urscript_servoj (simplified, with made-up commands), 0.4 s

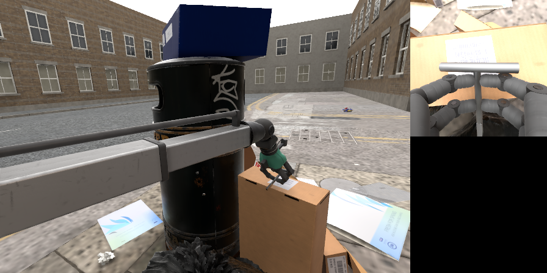R joints 22 258 259 0 -61 95, 1084 -418 594, 45 -18 -88, -45 -89 -4, 4, tips 19 -11 130, 18 9 130, -18 9 130, -18 -10 130. Torso joints 479. Camera 309 -518 951, 85 46 -24, 47 -88 -4
servoj([0.3836, 0.258, 0.259, -0.0045, -1.0680, 1.6619])
rq_move(247)
set_thumb([0.019, -0.011, 0.130])
set_index([0.018, 0.009, 0.130])
set_middle([-0.018, 0.009, 0.130])
set_ring([-0.018, -0.010, 0.130])
set_torso([0.479])

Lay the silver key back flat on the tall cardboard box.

servoj([0.4319, 0.286, 0.288, 0.0108, -1.1888, 2.2926])
rq_move(255)
set_thumb([0.019, -0.005, 0.126])
set_index([0.020, -0.002, 0.124])
set_middle([-0.016, -0.002, 0.123])
set_ring([-0.016, 0.002, 0.123])
